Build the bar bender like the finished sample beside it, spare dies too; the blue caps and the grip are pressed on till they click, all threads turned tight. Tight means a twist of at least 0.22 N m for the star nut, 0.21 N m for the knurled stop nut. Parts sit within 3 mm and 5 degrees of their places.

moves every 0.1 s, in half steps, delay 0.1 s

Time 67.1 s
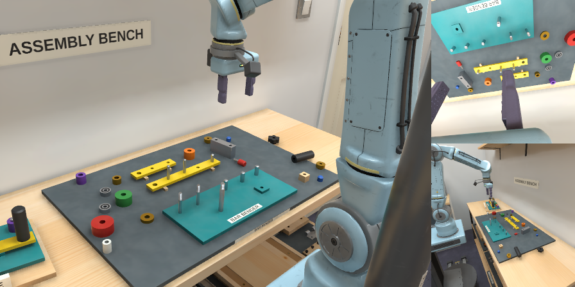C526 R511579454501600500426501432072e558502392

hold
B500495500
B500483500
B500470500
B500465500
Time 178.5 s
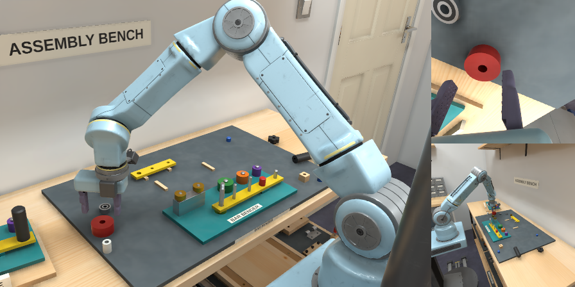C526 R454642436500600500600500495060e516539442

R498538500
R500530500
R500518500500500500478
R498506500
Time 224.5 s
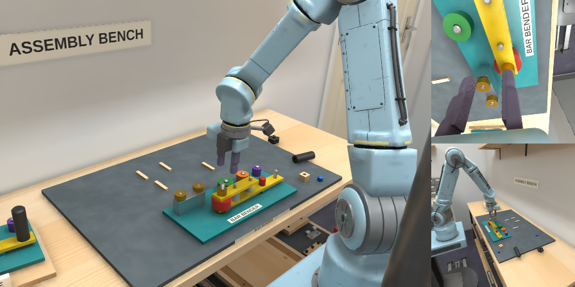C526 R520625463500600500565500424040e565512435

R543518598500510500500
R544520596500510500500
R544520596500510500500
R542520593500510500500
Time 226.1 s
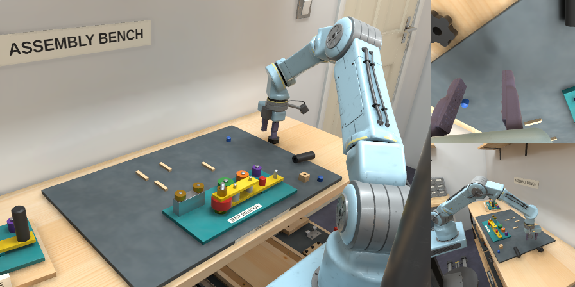C526 R557642546500600500539500408048e581551478

R524512560500506500500
R516508535
R508504517
hold
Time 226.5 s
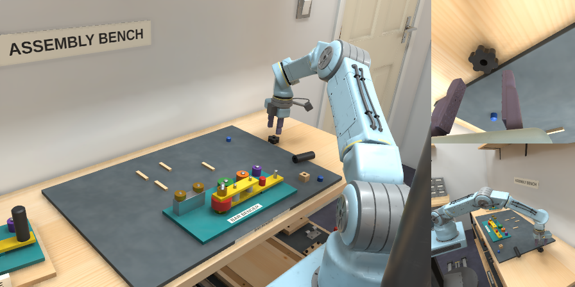C526 R563645559500600500535500406048e580564485

hold
hold
hold
R500516502
R501534504
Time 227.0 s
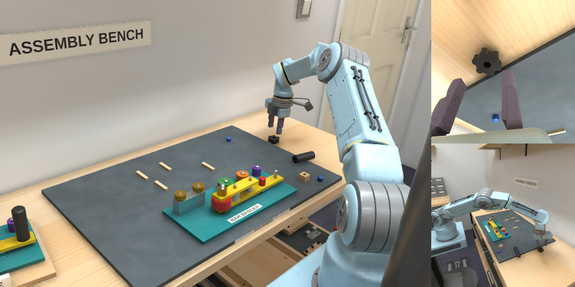C526 R563645559500600500535500406048e580565485

R501546504
R500544502
R498534500
R500520500500500500478
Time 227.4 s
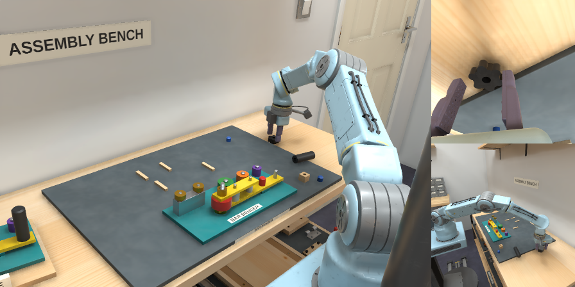C526 R563653560500600500535500406048e580570487

R500508502
R499502504
hold
hold
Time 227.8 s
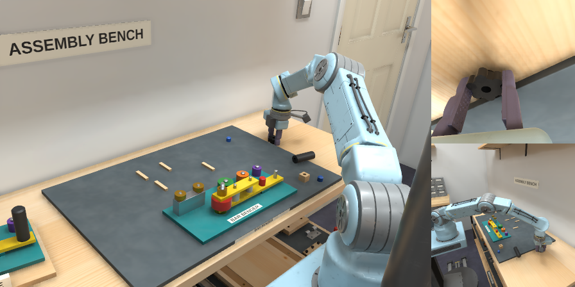C526 R563656560500600500535500406037e580572487

R500500500
hold
hold
R498476500
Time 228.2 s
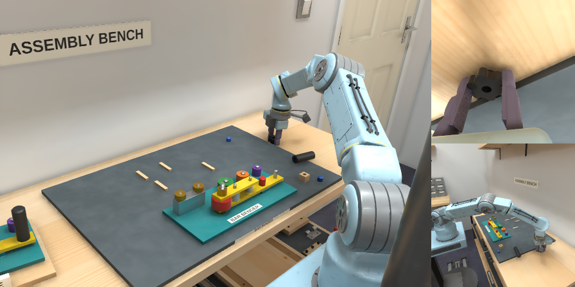C526 R563656560500600500535500406036e580572487

R497450495
R489426477e508438475
R481418454500498500500
R468432432500490500500
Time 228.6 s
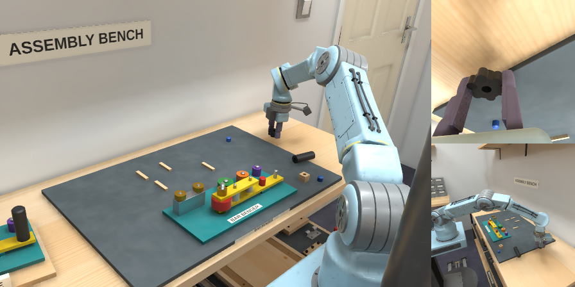C526 R562647558500600500535500406036e580565485

R458454415500480500500
R456474404500478500500
R455482402500482500500
R453486401498482500500
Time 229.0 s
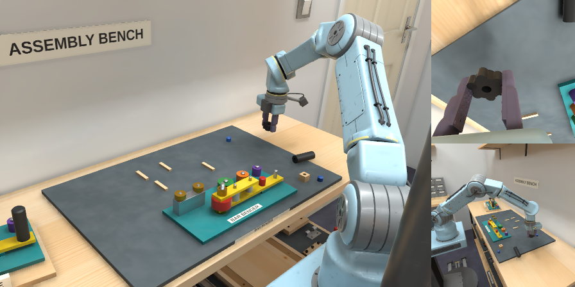C526 R554636541500600501546501411036e581545474

R452488403498482500500
R451488401500482500500
R455486402500484500500
R455486402498484500500
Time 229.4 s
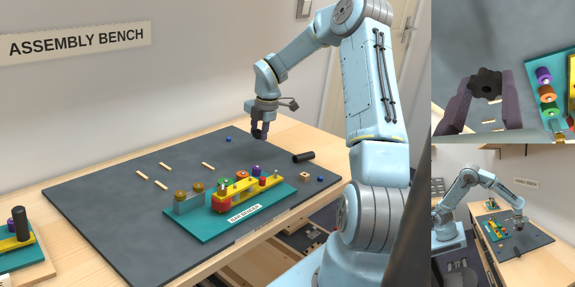C526 R543633520500600501557501418036e578532464

R453486401498482500500
R452486403500484500500
R454488404500484500500e485466455
R455488402500482500500
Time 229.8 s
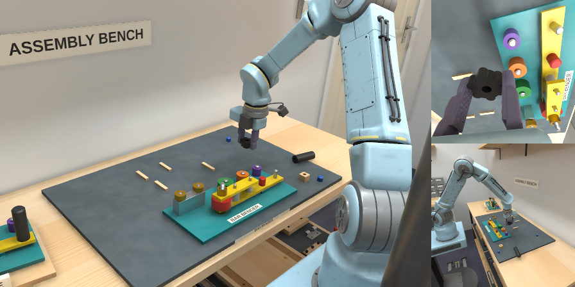C526 R533629498500600501567500426036e573523453

R453486401498482500500
R451486401498484500500
R454486404500484500500
R456488406500484500500
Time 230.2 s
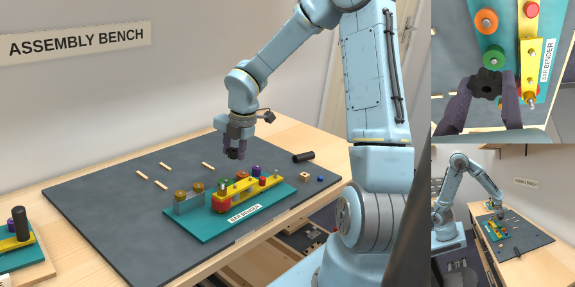C526 R523627477500600500576500435036e568516443

R460488415500484500500
R471492437498488501500
R481494460498494501500
R488498481500498500500
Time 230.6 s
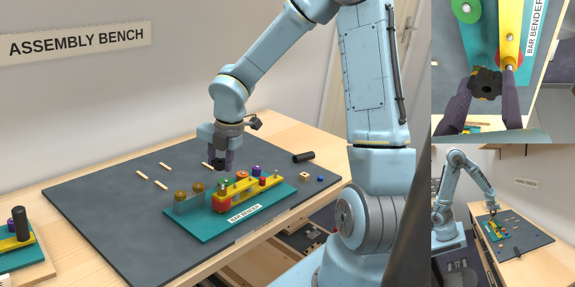C526 R514624459500600500583500444036e564512434

R494498490500498500500
R499498496
hold
hold
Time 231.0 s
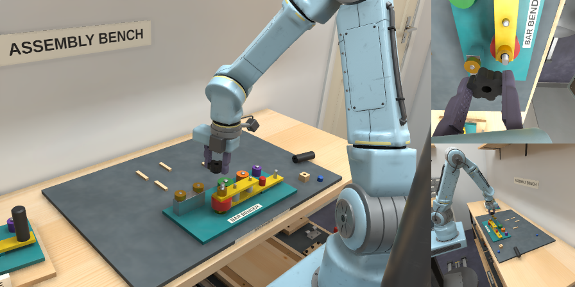C526 R513623456500600500584500446036e563512433

R513508491
R525518484
R522522485
R512524493
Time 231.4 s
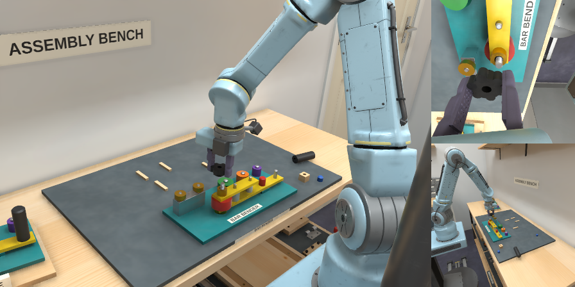C526 R516625454500600500584500446036e563511432

R505522497
R500520500
R500518500
R500518500
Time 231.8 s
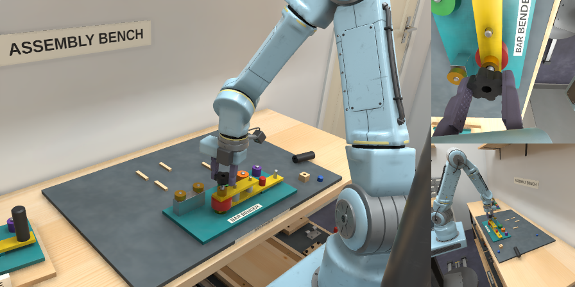C526 R517630453500600500584500446036e562512435

R500510500
R500504502
hold
hold
R498504500500524500500
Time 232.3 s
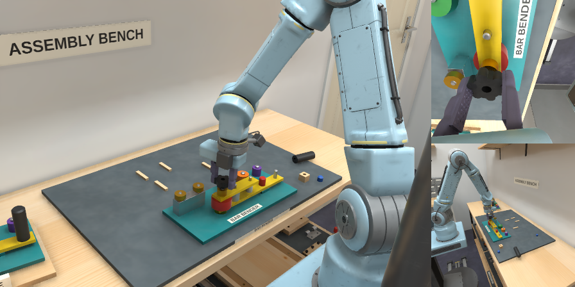C526 R517632453500600500584500446036e561513436

R495504497500550500500
R491502494500566500500
R491500494500574500516
R493500496500550500500
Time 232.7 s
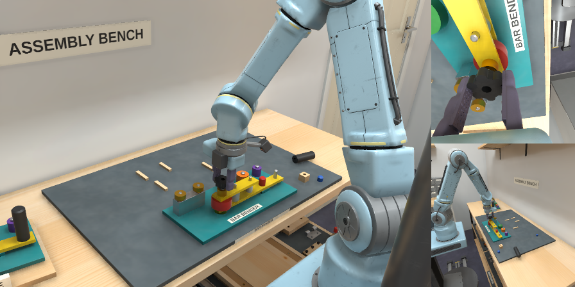C526 R516632451500600500558500419036e558513434

hold
R498500501502504500500
R496500501502500500500
R481500495500490500500
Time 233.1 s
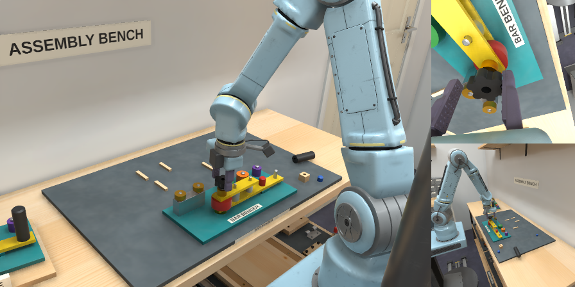C526 R516632451500600500545500411053e556512432

R465500493500482500500
R458500504500478500500
R463500517500476500500
R474500530500478502500
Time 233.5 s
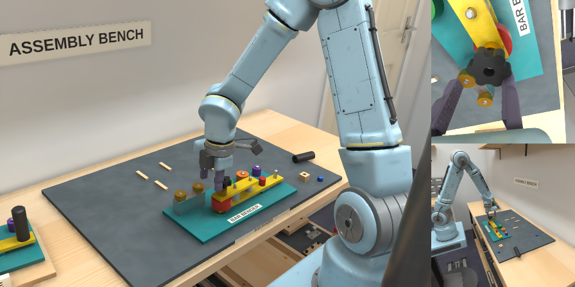C526 R509632451500600500557500418053e553514433

R485500535500478502500
R503500538500478500500
R513500536500478500500
R525500531500478500500
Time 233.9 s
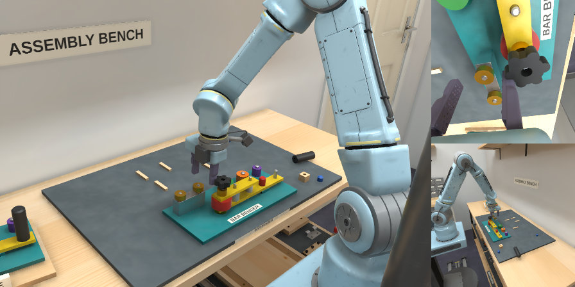C526 R507632458500600500570500428053e554516439

R533502523500478500500
R539502508500478500500
R539502493500478500500
R535500478500478500500
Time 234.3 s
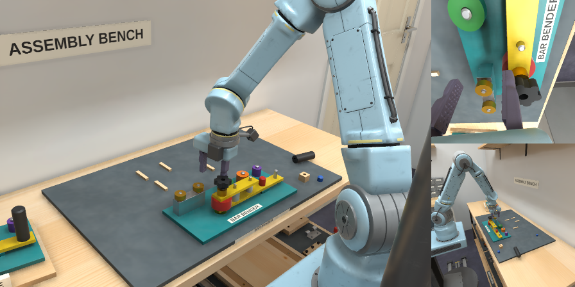C526 R514632462500600500581500441053e559517441

R526500470500478500500
R509500463500478500500
R495500462500478500500
R485500461500478500500
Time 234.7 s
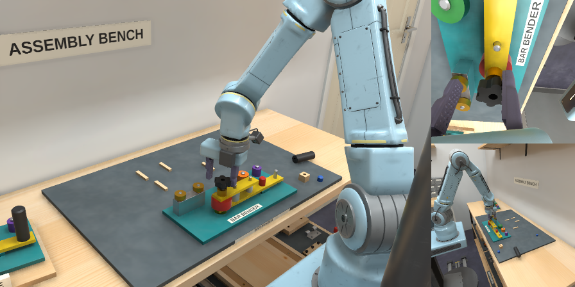C526 R518632455499600500589500455053e562514438

R474500464500478500500
R464502478500478500500
R461502492500478500500
R461500509500478500500
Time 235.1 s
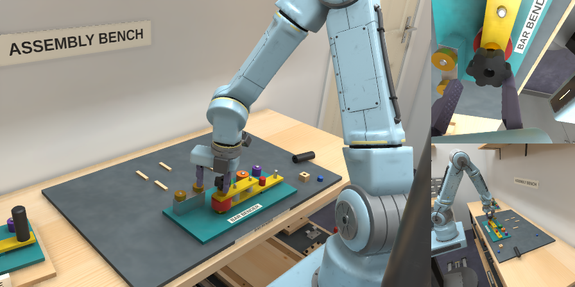C526 R513632449500600500596500471053e559514437

R464500520500478500500
R477500533500478500500
R490500539500478500500
R502500542500478502500
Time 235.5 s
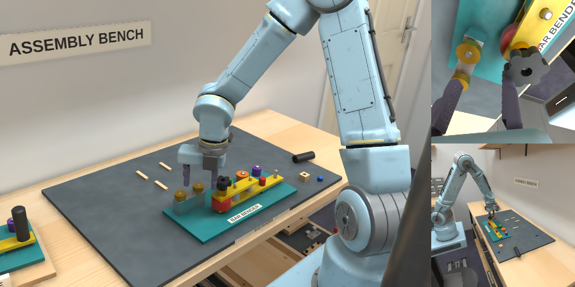C526 R506632454500600500599500487053e556517441

R515502539500480500500
R526502529500480500500
R534500519500478500500e532502510
R540500506500478500500e534496503
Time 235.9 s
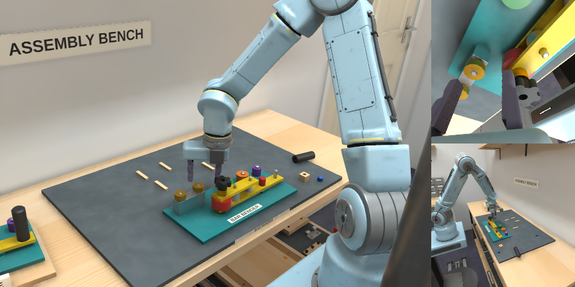C526 R509633461500600500600500503053e560519446

R541502494500478500500e528492495
R530500479500478498500e518490488
R521500466500478498500
R511500457500478500500
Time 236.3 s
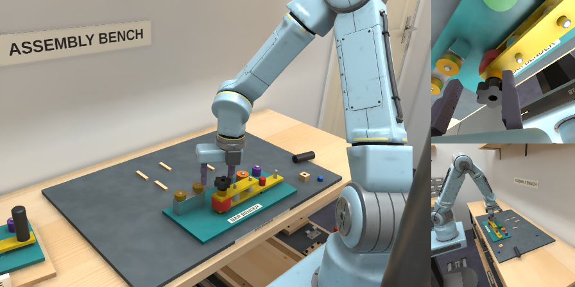C526 R517633459500600500598500520053e566518446

R505500458500478500500
R485500463500478500500
R467500469500478500500
R455500482500476502500
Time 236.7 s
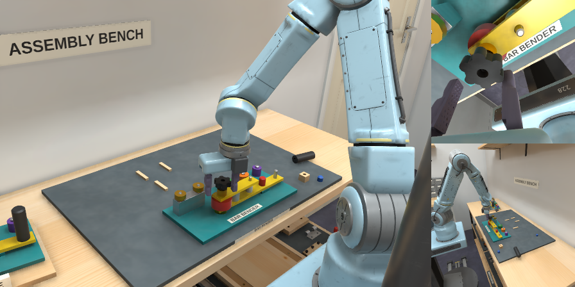C526 R518633450501600500594499535053e566516442

R451500500500476502500
R457500516501478502500
R466500528501478502500
R476500537500478502500
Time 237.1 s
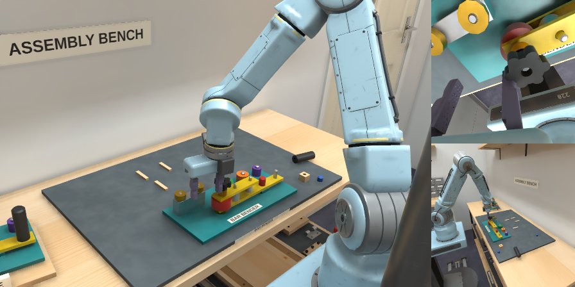C526 R509633449500600500586500551053e561519445

R483500543500478500500
R505502545500480498500
R523502541500480498500
R527500530500478500500
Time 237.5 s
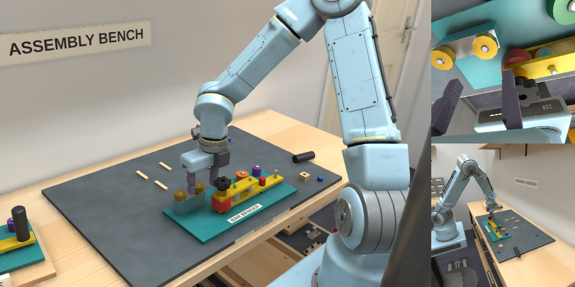C526 R507633457500600500576500565053e562522451

R536500520500478500500
R538500504500478500500
R535500490500480500500
R521500489500488500500
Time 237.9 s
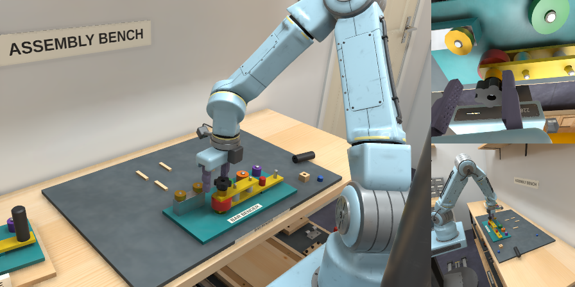C526 R514633460500600500565501576053e569522452

R507500496
hold
hold
R500500500500500500474
hold
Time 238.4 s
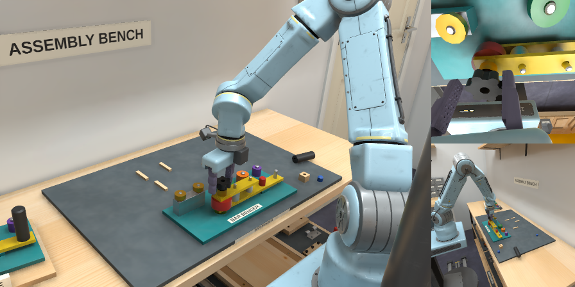C526 R516633459500600500562500579053e570521451

hold
hold
hold
hold
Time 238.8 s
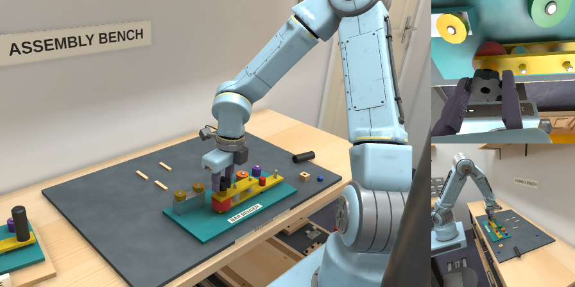C526 R516633459500600500562501579039e570521451

R502500500500506500500
R505500495500544500500
R509500490500584500500
R508500485500604500500
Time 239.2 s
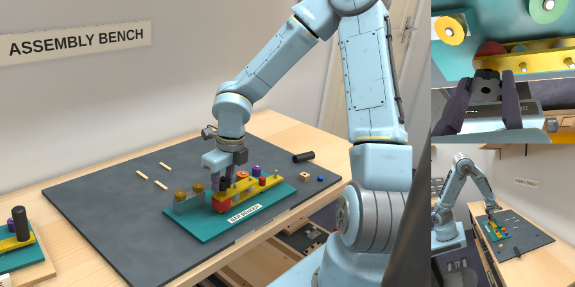C526 R516633459500600500572501570038e570520450

R504500483500608500500
R501500482500606500500
R497500481500604500500
R492500482500606500500
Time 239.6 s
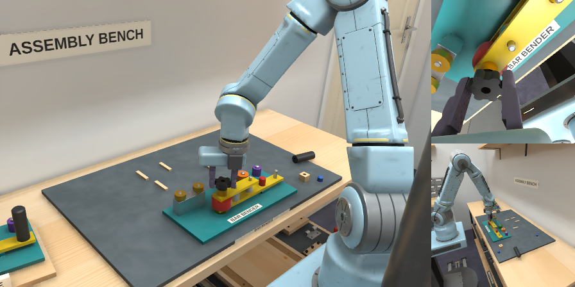C526 R518633455500600499600500498038e564516442

R488500482500606500500
R484500483500604500500
R481500487500604500500
R476500490500606500500
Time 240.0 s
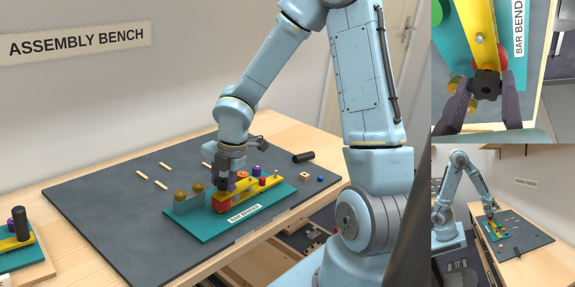C526 R517633452500600500569500427038e558513435

R475500494500604500500
R474500497501606502500
R473500501501604502500
R474500506500604502500
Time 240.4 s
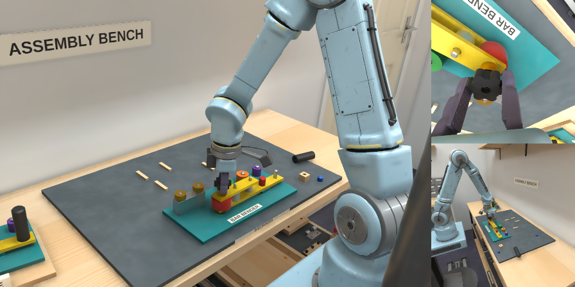C526 R513633450500600500495500400038e551512429

R475500510500606500500
R479500511500606500500
R482500512500606500500
R484500514500604502500
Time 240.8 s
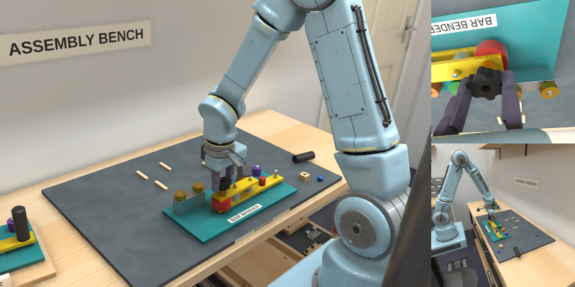C526 R510633452500600500425501433036e545513426

R488500515500604502500
R491500518500606502500
R494500517500606502500
R496500517500604502500
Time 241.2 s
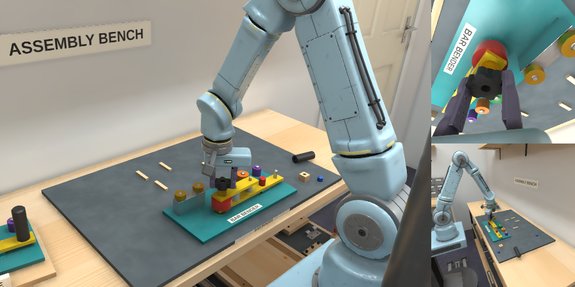C526 R509633456501600500400501507036e539514423

R500500516500604502500e485504494
R502500515500608502500
R505500512500606502500
R506500510500604502500
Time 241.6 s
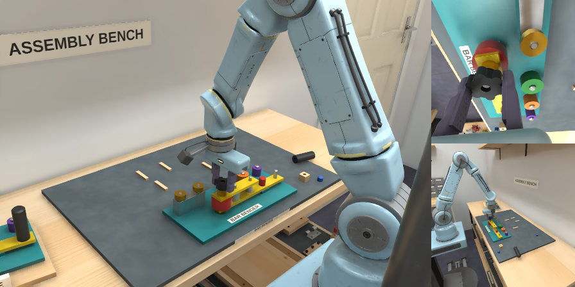C526 R511633459501600500435501576036e536514421

R507500506500598502500
R501500504500562502500
R495500503500522502500
hold
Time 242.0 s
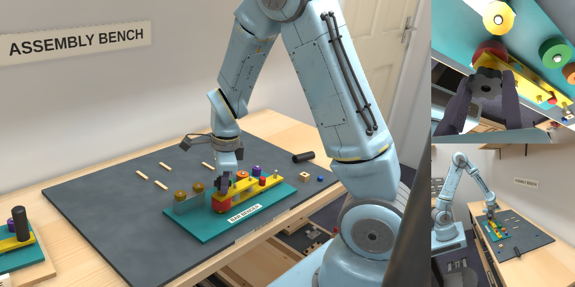C526 R514633460501600500495500600036e532515417

hold
R497500503500536502500
R503500503500570502500
R504502501500582502500
